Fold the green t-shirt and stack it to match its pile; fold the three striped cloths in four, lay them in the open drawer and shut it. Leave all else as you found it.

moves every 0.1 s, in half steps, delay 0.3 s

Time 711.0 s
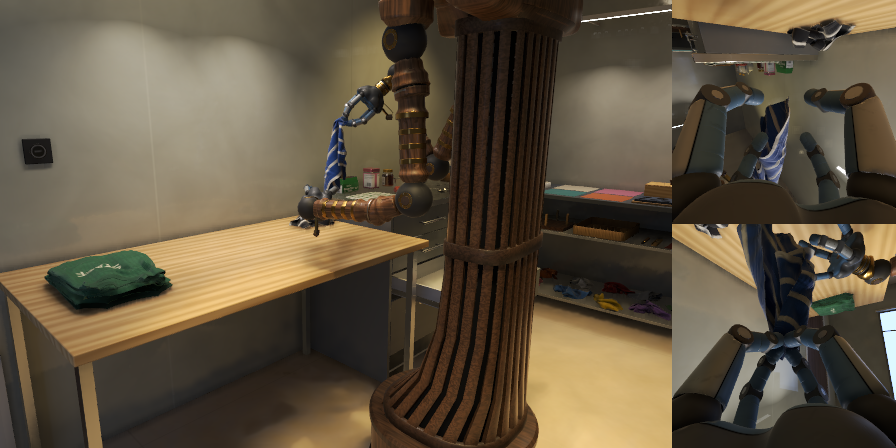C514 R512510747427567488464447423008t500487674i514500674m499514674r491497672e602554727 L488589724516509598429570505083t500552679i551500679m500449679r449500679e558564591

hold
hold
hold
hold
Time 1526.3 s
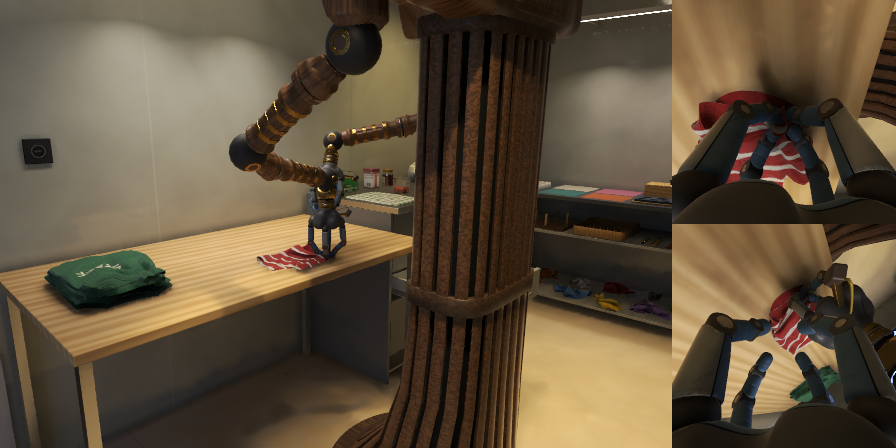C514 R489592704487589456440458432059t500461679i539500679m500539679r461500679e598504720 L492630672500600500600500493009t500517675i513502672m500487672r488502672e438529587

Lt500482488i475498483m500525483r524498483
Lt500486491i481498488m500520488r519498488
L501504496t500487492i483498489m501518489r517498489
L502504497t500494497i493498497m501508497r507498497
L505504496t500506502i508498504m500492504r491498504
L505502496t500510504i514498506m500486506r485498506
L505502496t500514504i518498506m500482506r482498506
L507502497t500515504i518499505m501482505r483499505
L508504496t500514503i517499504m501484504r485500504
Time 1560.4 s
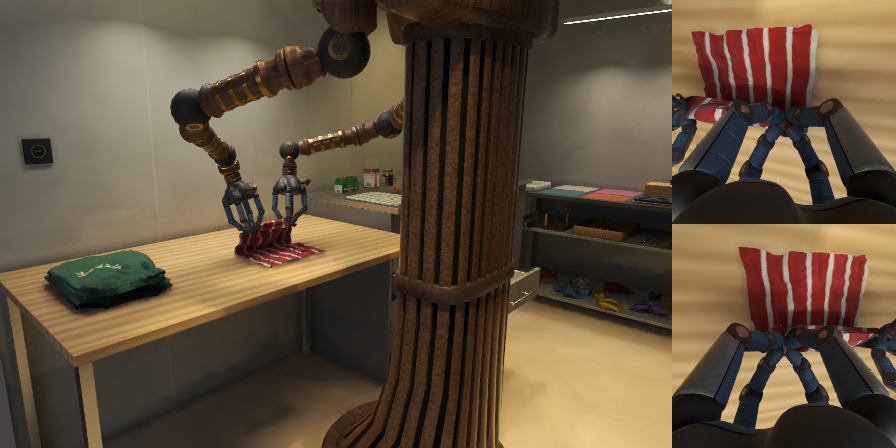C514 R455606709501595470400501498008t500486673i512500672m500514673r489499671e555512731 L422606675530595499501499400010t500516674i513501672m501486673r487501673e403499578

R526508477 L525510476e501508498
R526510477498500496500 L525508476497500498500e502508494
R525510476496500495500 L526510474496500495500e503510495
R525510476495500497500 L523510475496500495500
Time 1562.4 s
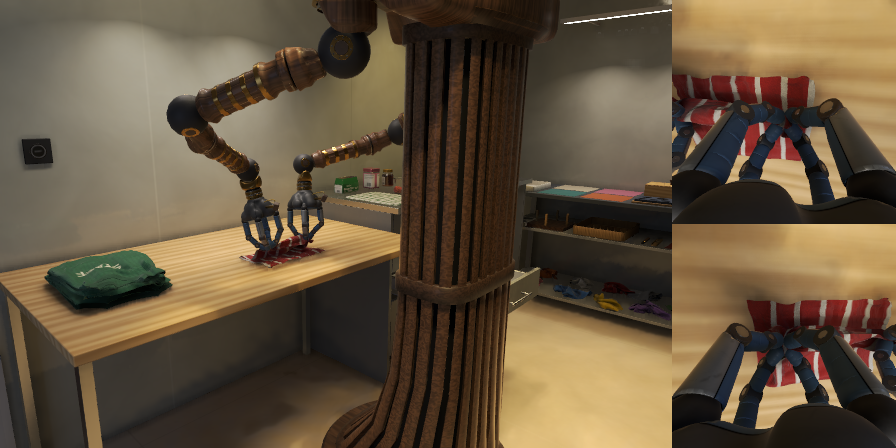C514 R472619694503598478400503498008t500486673i512500672m500514673r489499671e567519731 L439619661522598498501497400010t500516674i513501672m501486673r487501673e403504571

R510518493516500499500 L513518492498500516500
R510518493516500499500 L513516492498500516500
R507514493512500501500 L507516493502500511500
R505514496508500503500 L505514496504502508500
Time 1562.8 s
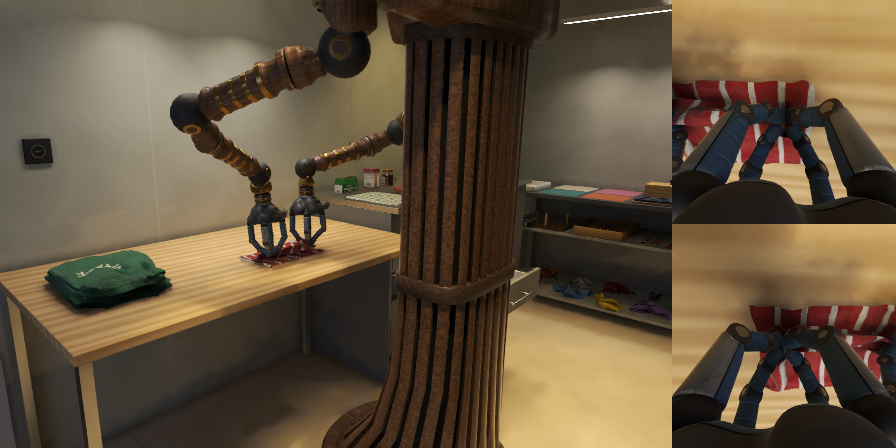C514 R474623693503599490400503499008t500486673i512500673m500514673r489499671e566519730 L441624660509600497501497400010t500516674i513501672m501486673r487501673e403502576

R504514498505500506500 L503512495504502505500
R505512496504500505500 L502512497504500505500
R504506498503500502500 L501508498
R501502498
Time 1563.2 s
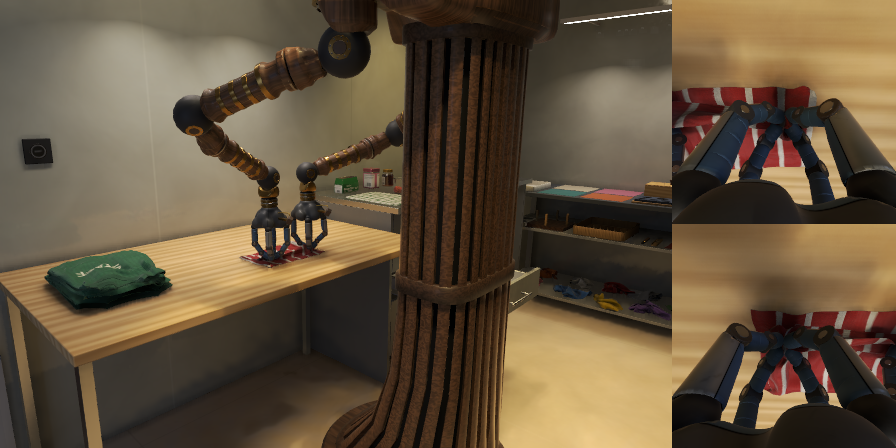C514 R475627692502600498400502499008t500486673i512500673m500514673r489499671e564520729 L443627659501600498501498400010t500516674i513501672m501486673r487501673e405503578

L501498498
hold
hold
R503502500 L501502498
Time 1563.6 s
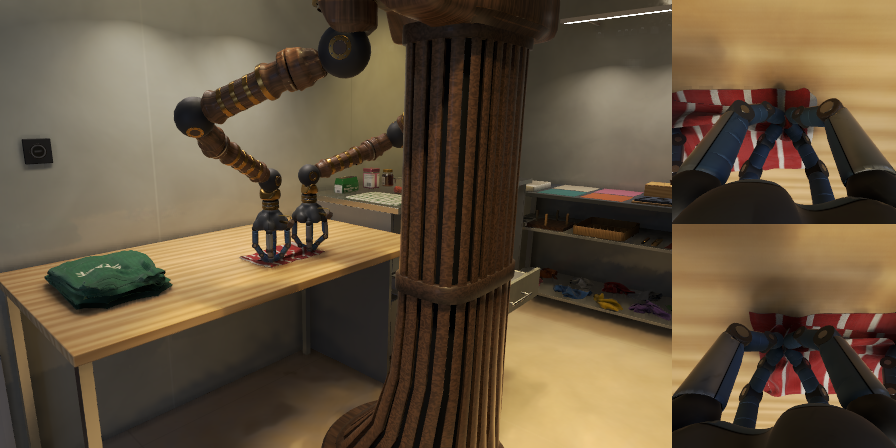C514 R475629692500600500400500499008t500486673i512500673m500514673r489499671e565521729 L443629659500600500501500400010t500516674i513501672m501486673r487501673e405505578

R503506500 L500506497
L500506497
L501502498
R502504501
hold
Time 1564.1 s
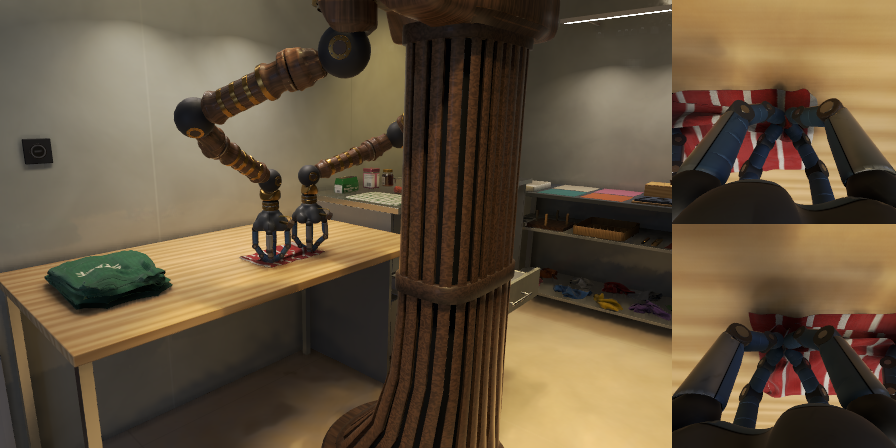C514 R475629692500600500400500499008t500486673i512500673m500514673r489499671e565522729 L443630659500600500501500400010t500516674i513501672m501486673r487501673e405505578

hold
L501506498
L501508498
L500508497
Le503502507
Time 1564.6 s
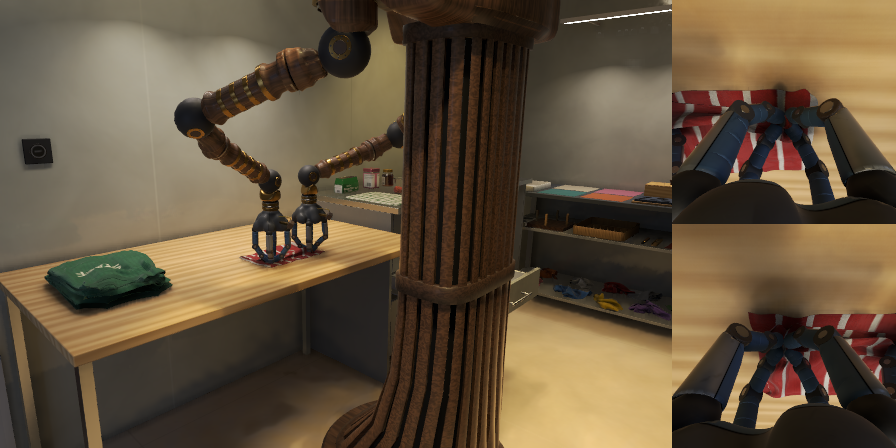C514 R475629692500600500400500499008t500486673i512500673m500514673r489499671e565522728 L443630659500600500501500400010t500516674i513501672m501486673r487501673e405505578

hold
hold
Rt500515490i476500483m500474482r522501485 Lt500483489i476498483m499525482r524499482
Rt500511493i482500488m500480487r516501490 Lt500486491i480498487m499521486r520499486
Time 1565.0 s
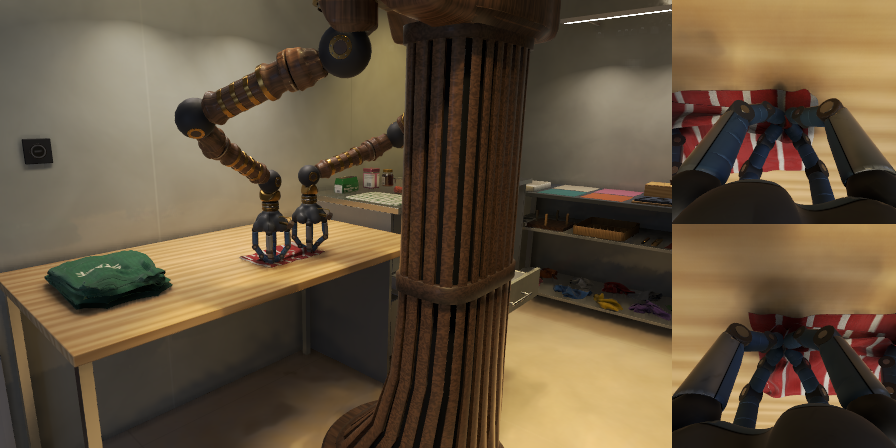C514 R475629692500600500400500499008t500486673i512500673m500514673r489499671e565522728 L443630659500600500501500400010t500516674i513502672m501486673r487501673e405505578

R503502500t500509495i484500490m500482489r514501492 L501508496t500488493i483498489m500519488r518499488
R506502499t500502499i495500497m500493497r504501499 L502508494t500496498i494499497m500508496r507499496
R507502500t500491504i509500504m500507504r490501506 L501506491t500507504i508499505m499493504r492500504
R507502500t500488505i514500506m500512505r485501507 L501506488500500500500t500511505i514499507m499488506r487500506
R508500499t500486505i517500506m499515505r481501507 L503506490t500514505i518499507m499485506r483500506
R508498496i516500505r488501504 L503504490t500515504i516499505m500485505r483500505
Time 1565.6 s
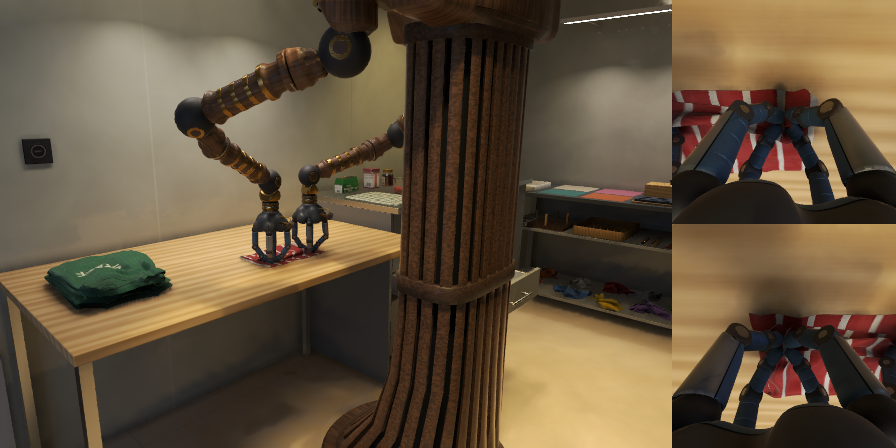C514 R475629692500600500400500499010t500485674i513500673m500515674r488499672e565522728 L443630659500600500501500400011t500516674i513501672m501485673r487500673e405505578

R508500499t500490502i514500503m500507501r490500502 L504506488t500514504i517499505m500484505r483500505
R507502500m500503500r492500502e500496503 L503508490t500511503i515500504m500486504r485500504
R507502500t500492501i510499501m500503500r491500501 L503508490t500512503i515500504m500486503r485500504
R508502499t500494501m500502500 L503510490t500508501i514501503m500488502r487501503
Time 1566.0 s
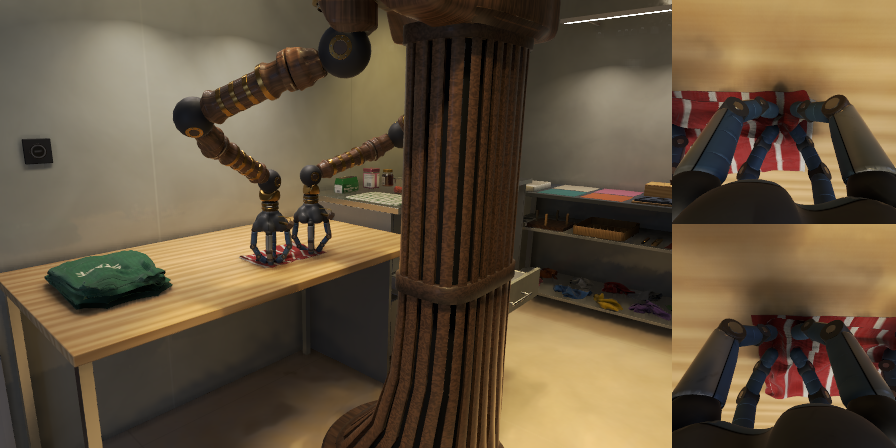C514 R477629692500600500400500499037t500472679i529500679m500529679r473500679e567522729 L443630657500600500501500400032t500527678i525500677m500474677r474500677e405505577

R508502499t500493501i508499501m500503500r492500501 L504510488t500509501i514501503m500488502r487501503
R508500499i506500501r493499501 L504510488t500507501
R508500499t500493500i506500500m500504499r492499500 L502510487t500507501i513502502m500491501r488502502
R507502497i504501500m500503500 L501510488
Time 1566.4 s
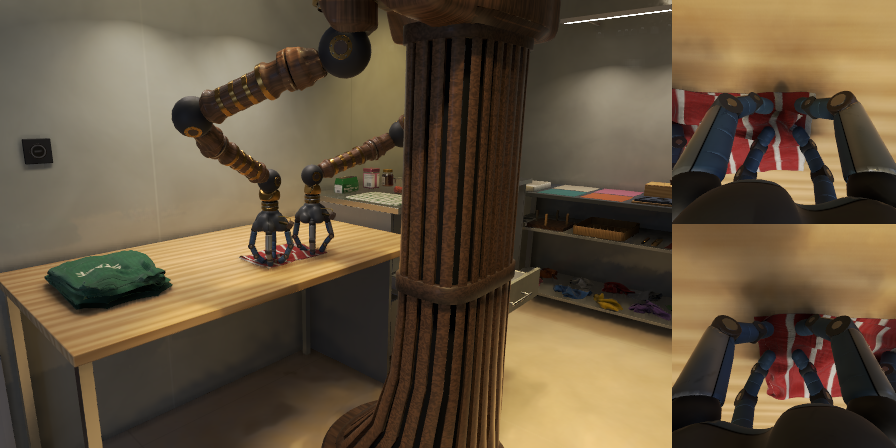C514 R478629692500600500400500499046t500466679i536500679m500532679r467501679e568521730 L443629656500600501501501400049t500534679i533499679m500465679r466499679e404504576

R507500497t500494500i505501500m500504500r494500500 L503510490t500500499i511503502m500493501r489503502
R507500497i504501500 L503510490t500497499i505502501m500498500r495502501
R507500497t500495500i505501500m500504500r495500500 L504508488t500498499i505502501m500498500r495502501
R507498497t500498500i501500500m500498500r498500500 L504508488t500499500i498502500m500503499r501501500
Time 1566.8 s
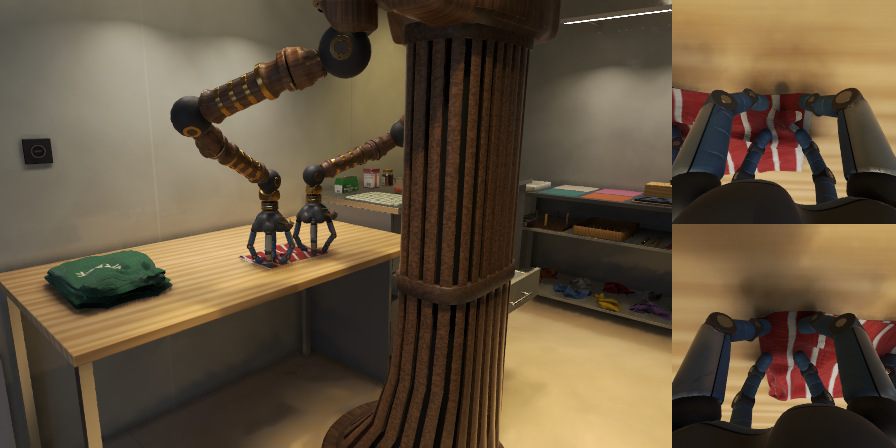C514 R479629692500600500400500499055t500461678i541499679m500535679r460500679e569521730 L443629655500600501501501400064t500541680i541498679m500458679r460499679e404504574

R506498499t500505499i492500498m500492498r507500498 L503508490t500498499i496502499m500505498r504501499
Rt500514496i481499494m500482493r518500494 Lt500495498i491502497m500510497r509501497
Rt500521492i471500488m500473487r528500488 Lt500491496i487501495m500514495r514501495
Rt500517493i476500489m500477488r524500490 Li490501497r511501497
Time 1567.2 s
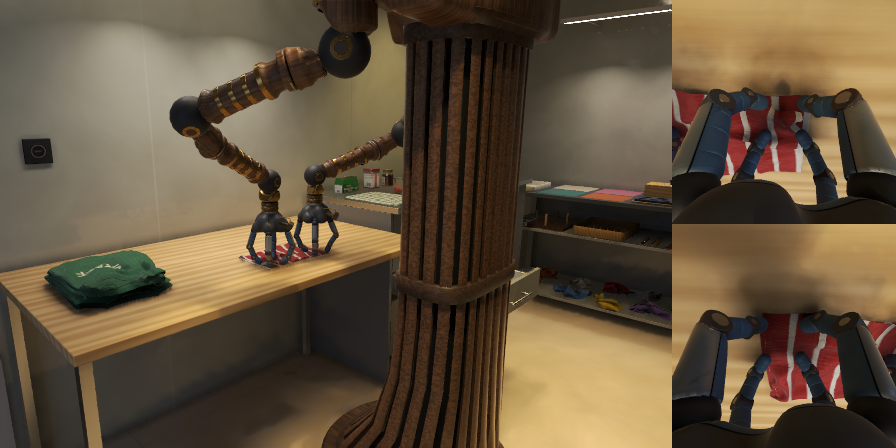C514 R481629692500600500400500499062t500456679i543501679m500537679r456500678e570521730 L443629654500600501501501400061t500539679i541499678m500458679r459499678e404504573

Rt500491504i513500505m500518506r488500506 Lt500496499i495500499m500506498r505501499
Rt500485507 Lt500502502i502500502m500498502r498500502
Li505500503m500495503r495500503
Lt500503502i505500503m500495503r495500503
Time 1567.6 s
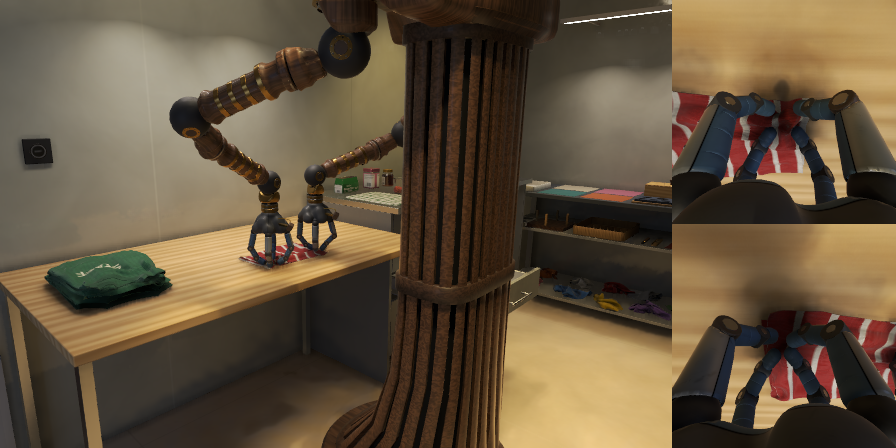C514 R481629692500600500400500499015t500476672i516500668m500511667r483500668e570521730 L443630653500600500501500400040t500531675i530500674m500471674r471500674e404505573

Lm500496502
Rr499500500 Li504500502r495500502
Rr499500500 Li504500502
R501494498t500499500m500501500r498500500 L501496498t500501501m500497502
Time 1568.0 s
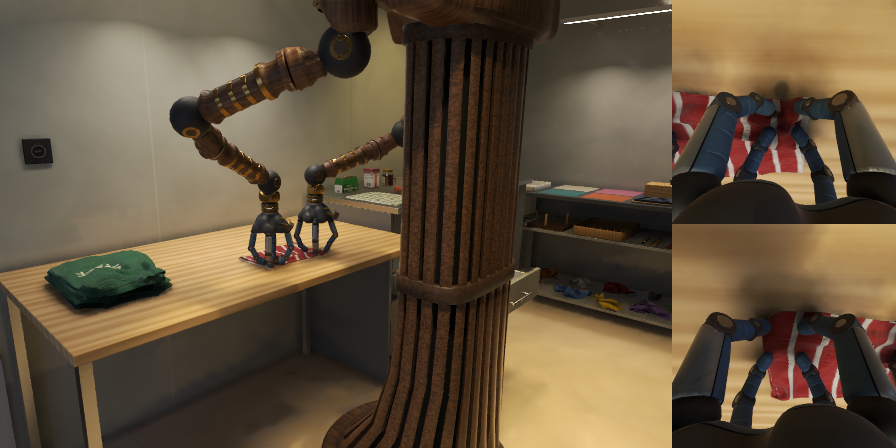C514 R481629692500600500400500499059t500461679i539500678m500539679r461500679e570521730 L443630653500600500501500400045t500533677i531500676m500468676r470500676e404505573

R501474498 L501478498t500502501i505500502m500496502r495500502e495484504
R503456500i501500500m500501500 L501460498t500504501i505500502m500495502r495500502e490472500
R503450500 L501450498t500504501m500496501r496500502e490472497
R503454495t500498500i502500500m500502500r499500500 L500454500500504500500i503500501r497500501e491472499
R503462490497506500500 L489464505500516500500
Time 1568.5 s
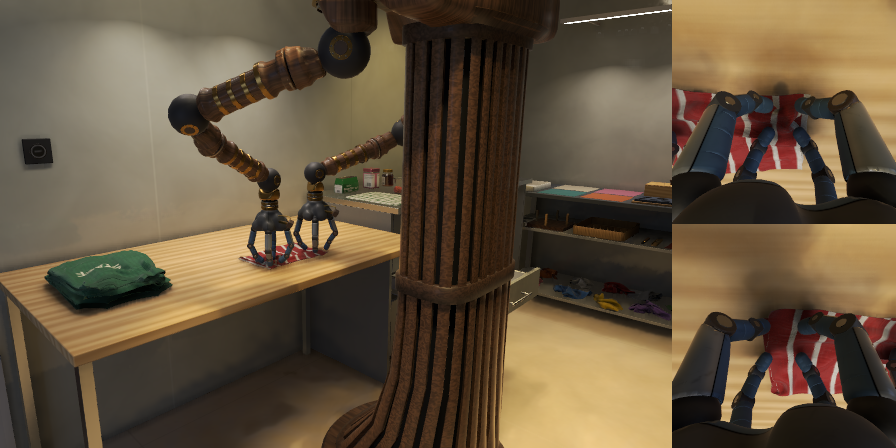C514 R481625692500600500400500499061t500460679i540500678m500540679r459500679e571520731 L443627653500600500501500400050t500535678i535500678m500465678r465500678e403503573

R505468486495514504500t500498500i502500500m500503500r498500500 L481472509500526500500t500501500
R507472483495516504500m500502500 L479476512500528500500
R507472483495514504500t500498500i503500500m500502500r497500500 L480474511500530500500
R506472482495514504500r498500500 L479474509500530500500
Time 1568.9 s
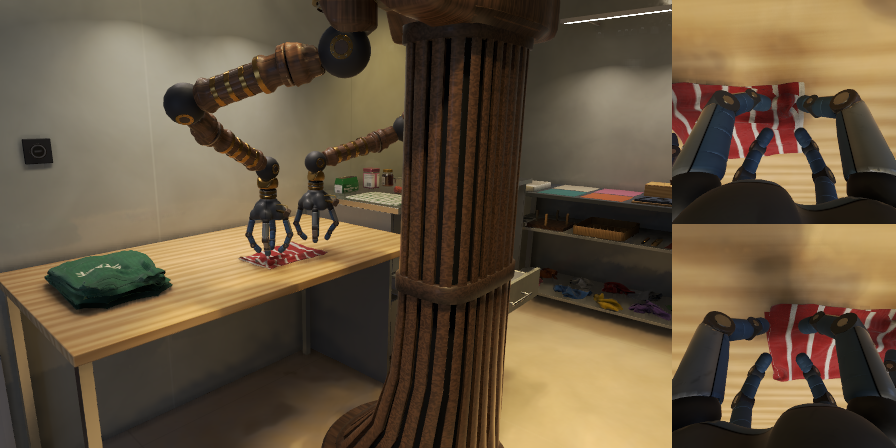C514 R481616691499600499400499502064t500458679i541500679m500542679r459500679e572516733 L441618654500600500493500400056t500538679i538500679m500462679r462500679e401496572

R507472483495516504500t500498500i503500500m500502500r497500500e510500503 L479476509500530500500e497470515
R507472480495514504500 L477476511500530500500
R506472482493514503500t500498500i502500500m500503500r498500500 L479474509500528500500
R507472483493514503500t500498500m500502500 L479474509500528500500
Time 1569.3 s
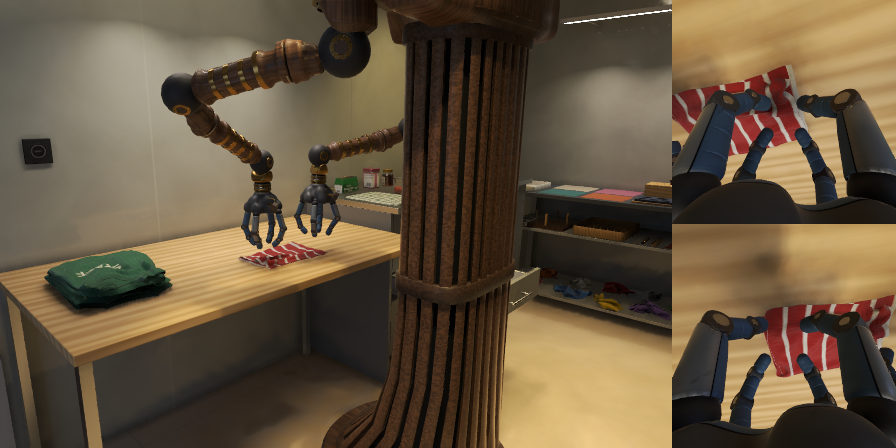C514 R482609687496600495401496515068t500456679i544500679m500544679r456500679e577517733 L436612656500600500470500405057t500539679i539500679m500462679r461500679e399490574

R506472482495514504500t500497500i502500500m500503500r498500500 L479476509499530502500
R506472482496514502500 L479474509499530502500
R507476483496516502500m500501500 L480478511500528500500e500480510
R503486485498516503500 L484488516500528500500e502488514
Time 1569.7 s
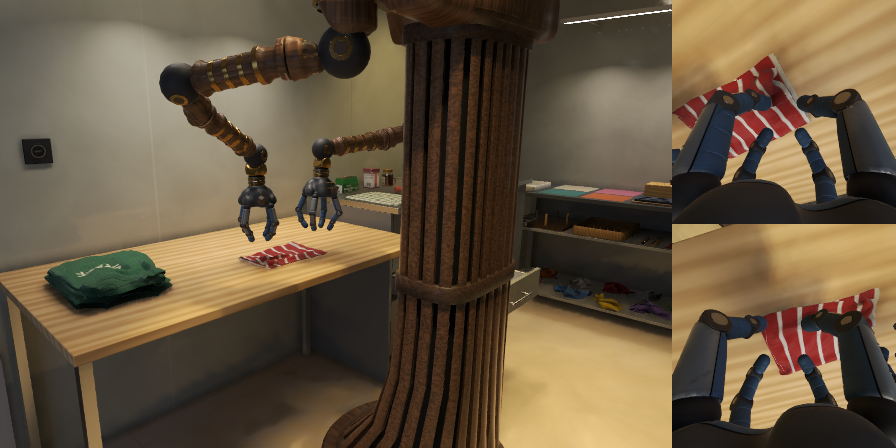C514 R483603683492599491404495526073t500454679i546500679m500546679r454500679e581517734 L431607659500600500449500414057t500539679i539500679m500462679r461500679e398483575

R500494483502514504500 L487496518500530500500e505494521
R500498483502514504500 L487500518500530500500
R500498483502514504500 L487498518500530500500
R502496484502516504500 L487498518502530501500
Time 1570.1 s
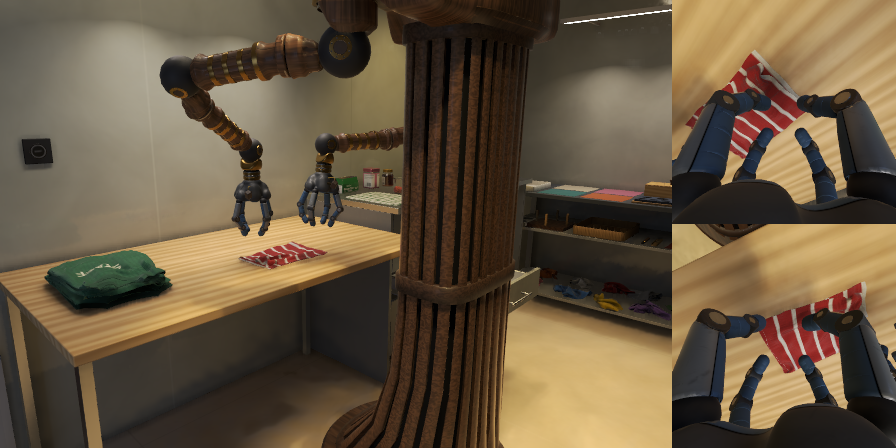C514 R484599680489599490407494536076t500452679i547500679m500548679r452500679e584519733 L427603661500600500433500426057t500539679i539500679m500462679r461500679e398478577

R502496484502516504500 L487498518502528501500
R502498484502514504500 L487498518500528500500
R502498484502514504500 L487498518500530500500
R500498483502514504500e496512492 L487500518500530500500e506502519
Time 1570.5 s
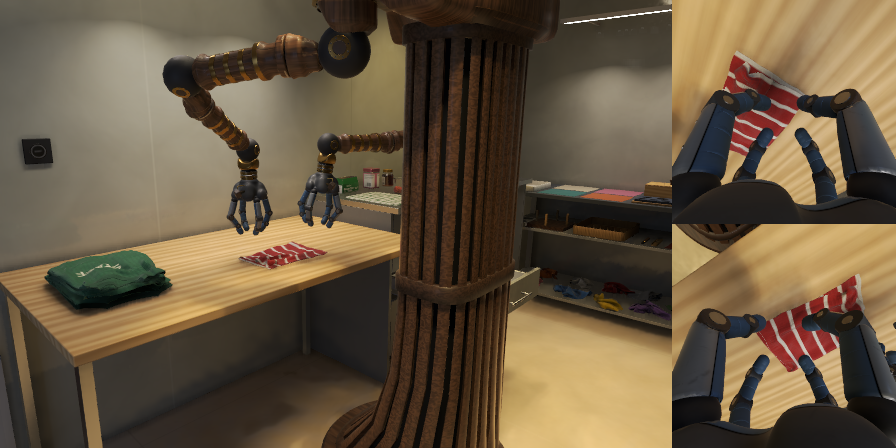C514 R483599677486599493412490547076t500452679i547500679m500548679r452500679e585523731 L423603666500600500417500444057t500539679i539500679m500462679r461500679e399478580

R500498483502514504500 L487500518500528500500e508502523
R502496484502516504500 L487498518502528501500e506504516
R500496486500514503500 L490498515502526501500e505506513
R501498491 L495498507
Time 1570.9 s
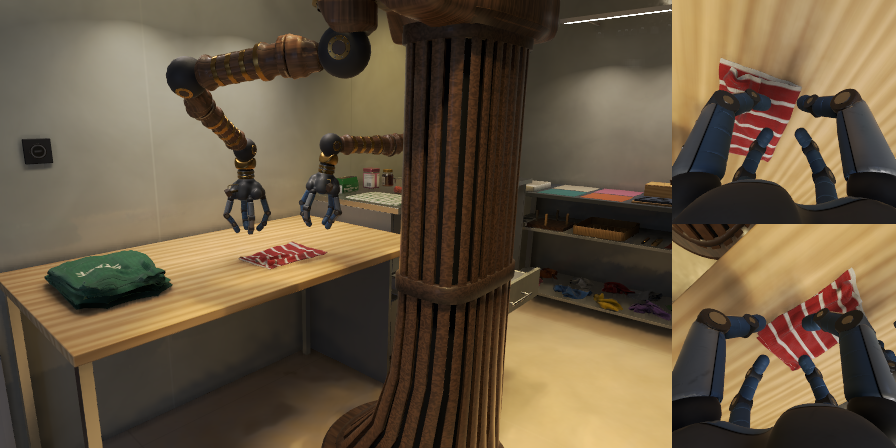C514 R483598673482598497419487557076t500452679i547500679m500548679r452500679e585527729 L420603671500600499406500467057t500539679i539500679m500462679r461500679e400478583

hold
L501500498500500500500
L501498498
hold
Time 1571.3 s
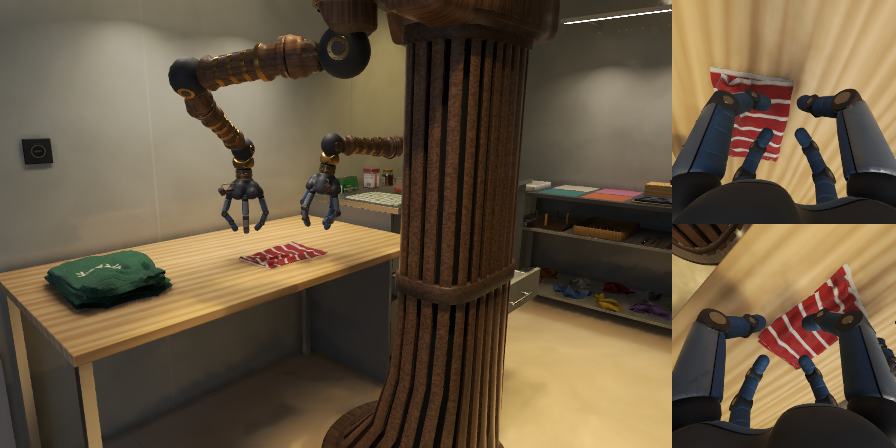C514 R483598671480598499424485563076t500452679i547500679m500548679r452500679e585530727 L418603674500600500402500481057t500539679i539500679m500462679r461500679e401478586

L501502498
L504518498500502500500
L505530496500504500500
L506534495
L505534496502502501500
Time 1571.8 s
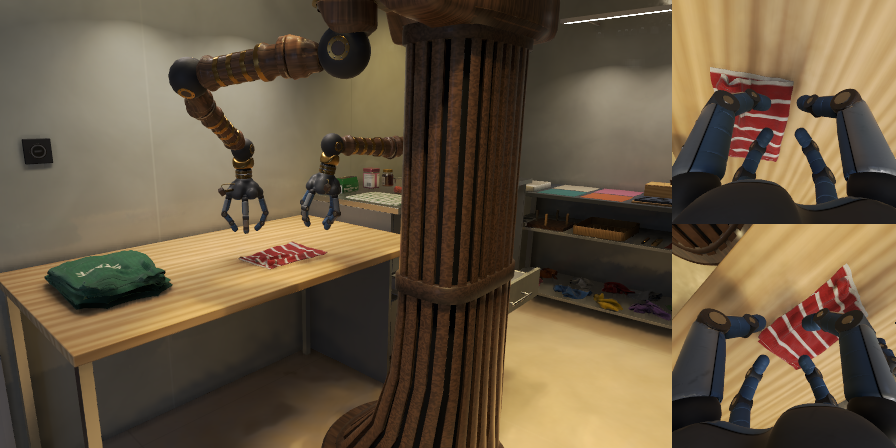C514 R483598671480598499424485563076t500452679i547500679m500548679r452500679e585530727 L418604674500600500402500481057t500539679i539500679m500462679r461500679e401478586

L507536497502504501500e510524514
L507534497500504500500
L506534495500504500500
L505532496
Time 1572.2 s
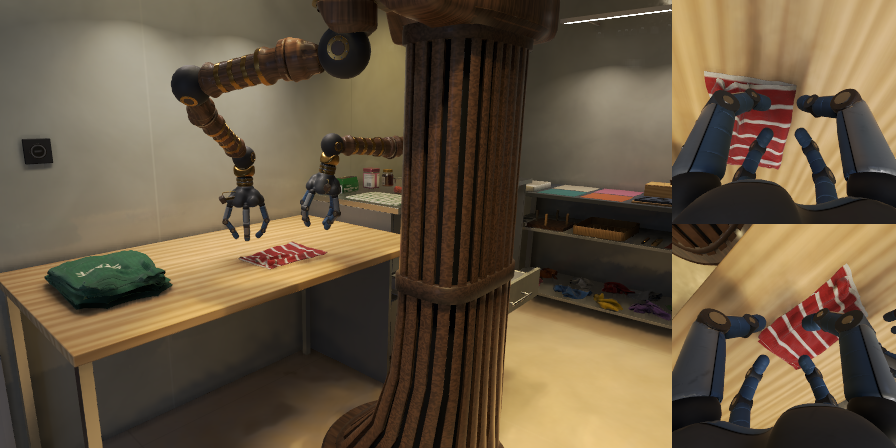C514 R483598671480598499424485563076t500452679i547500679m500548679r452500679e585530727 L419611673500600500401500483057t500539679i539500679m500462679r461500679e402484587

L504528498
L502526497
L502526497
L501526498e509516511
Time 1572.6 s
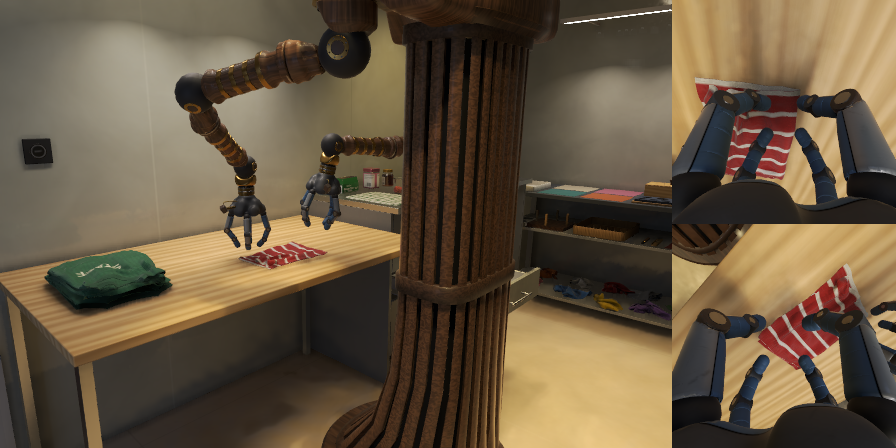C514 R483598671480598499424485563076t500452679i547500679m500548679r452500679e585529727 L420619673501600500401500486057t500539679i539500679m500462679r461500679e404489588

L501526498
L501520498
L502510497
hold
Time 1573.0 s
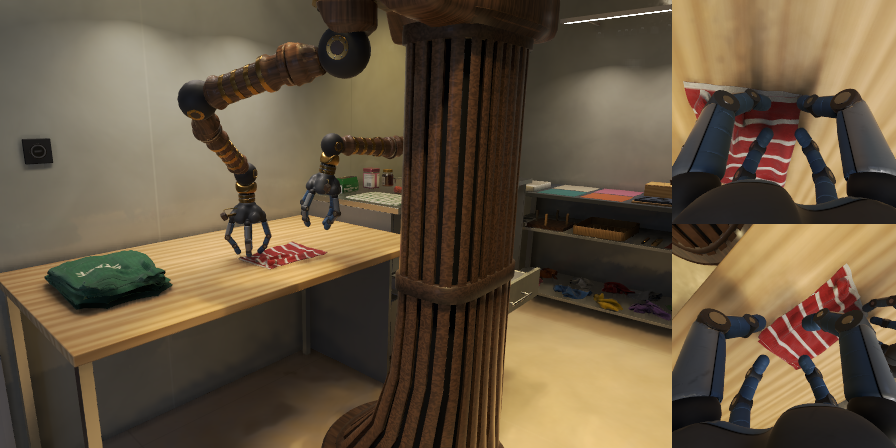C514 R483598671480598499424485563076t500452679i547500679m500548679r452500679e585529727 L420625673501600500401501486057t500539679i539500679m500462679r461500679e405493590

L501498498
hold
hold
L501502498
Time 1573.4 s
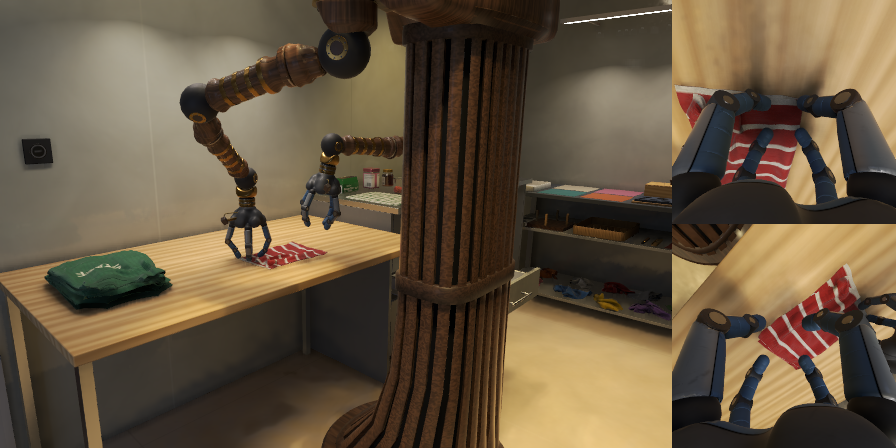C514 R483598671480598499424485563076t500452679i547500679m500548679r452500679e585529727 L420629672500600500401500486057t500539679i539500679m500462679r461500679e406495590

L501506498
hold
hold
L501506498i500501500
Lt500499500
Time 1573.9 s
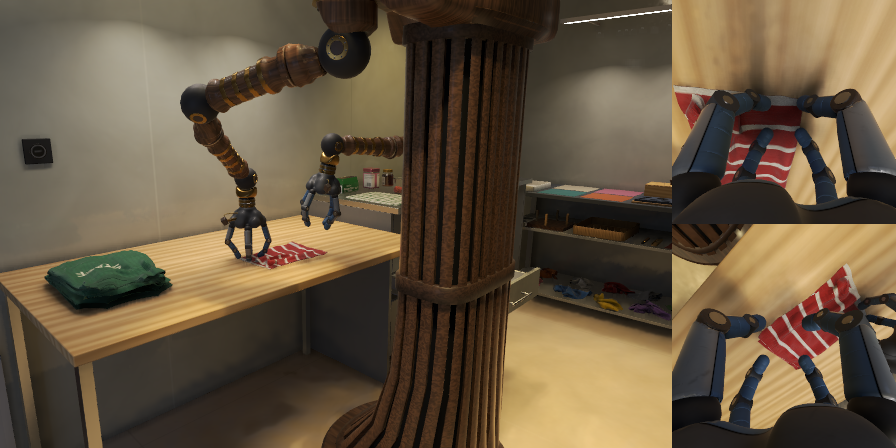C514 R483598671480598499424485563076t500452679i547500679m500548679r452500679e585529727 L420629673500600500401500486057t500539679i538500679m500462679r461500679e406495590

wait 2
L504506498t500498500i499500501m500503500r502501500
L505506496t500495498i494500498m500507497r507501497
L506506495t500484493i477500490m500524489r524500489
L506506495t500474486i462500479m500538478r538500478
L506502495t500473485i462500476m500538476r538500476
L505498493t500482490i475500485m500524485r524500485
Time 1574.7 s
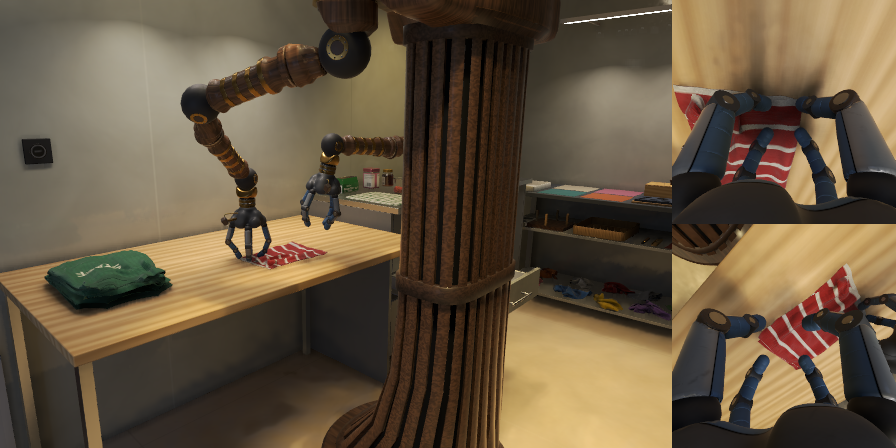C514 R483598671480598499424485563076t500452679i547500679m500548679r452500679e585530727 L420629672500600500401500486052t500536678i537500678m500464678r464500678e406496590

Lt500488494i482498490m501519490r518499490
L503500495t500487494m501519489r519499489
L506500495t500486492i481498487m501520487r520499487
Lt500484491i479498486m501522486r521499486
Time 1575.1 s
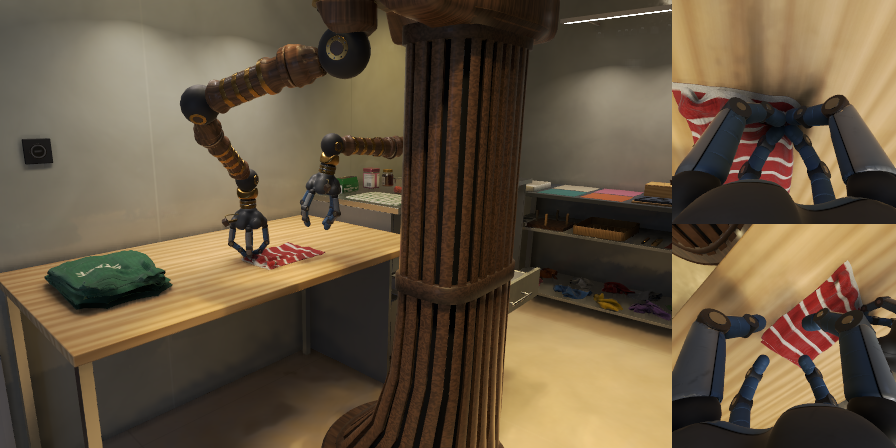C514 R483598671480598499424485563076t500452679i547500679m500548679r452500679e585529727 L421630672500600500401500486008t500516669i512502666m499488666r488501666e406496590

L505502493m501522485r522499485
L505502493t500484490i478498485m501523484
L506504495t500483489i477498484m501524483r523499483
Lt500482489
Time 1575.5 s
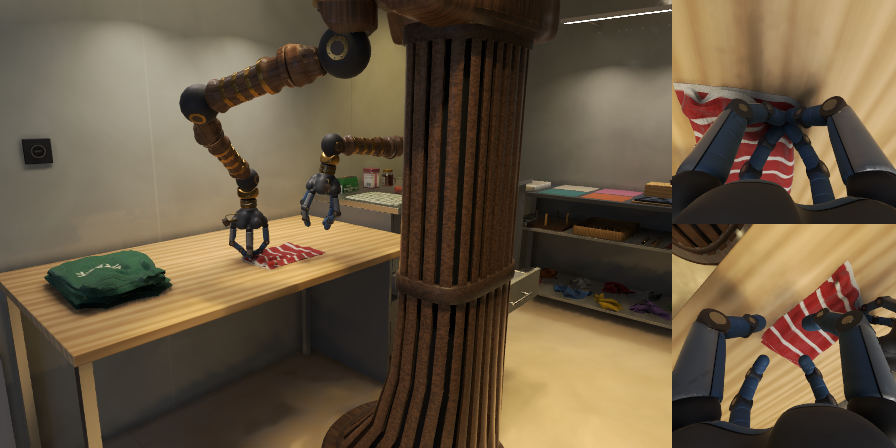C514 R483598671480598499424485563076t500452679i547500679m500548679r452500679e585529727 L421630671500600500401500486008t500516671i512502669m499488669r489501669e406496589

hold
Li476498483r524499483
Lt500482488m501525482r525499482
hold
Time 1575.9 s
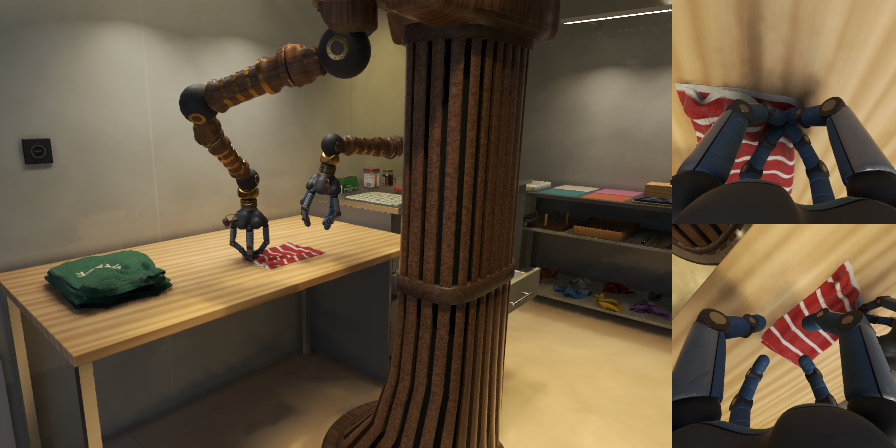C514 R483598671480598499424485563076t500452679i547500679m500548679r452500679e585529727 L421630671500600500401500486007t500515672i511502670m499488670r489501670e406496589

Lt500481488i475498482
Lm501526481r525499481
hold
Lt500480487i475499481
hold
Lm501527480r526500480
Li474499480
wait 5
R485504490500514497500t500501500m500499500 L501502498491500491500
R471508482497526493500r501500500 L500500500482498480500
R465510477497530490500t500504499i495500499m500495499r506500499 L499500502480498476500
R463510479497530490500t500502500i498500500m500499500r502500500 L497496500480498476500
R466510478496528492500t500503499i496500499m500496499r505500499e448520473 L500496500479496478500e533530543
